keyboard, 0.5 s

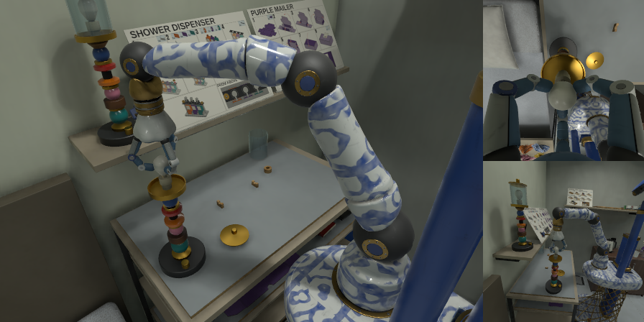R -207 400 607, -1 100 0, 98 1 21, 35, tips 0 -26 133, 21 12 132, -23 11 132. Base. Camera 734, -3 54 84, 100 5 0

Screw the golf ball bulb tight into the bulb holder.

> s1 z10 thumb 0 -11 3 index 10 6 3 middle -10 6 3
